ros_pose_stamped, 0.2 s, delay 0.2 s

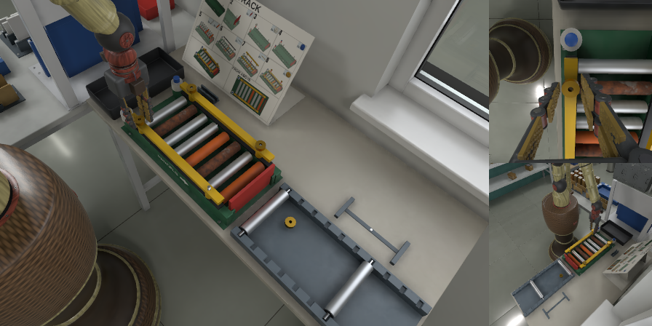R 448 -44 916, -1 0 -100, 99 -12 -1, 35. Camera 58 -618 1694, 48 27 -84, 57 -82 6
pose: {position: {x: 0.4482, y: -0.0436, z: 0.9160}, orientation: {x: -0.750, y: -0.661, z: 0.002, w: 0.003}}
gripper: {position: 0.0350}

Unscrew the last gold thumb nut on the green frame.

pose: {position: {x: 0.4487, y: -0.0437, z: 0.9157}, orientation: {x: -0.972, y: -0.235, z: 0.006, w: 0.003}}
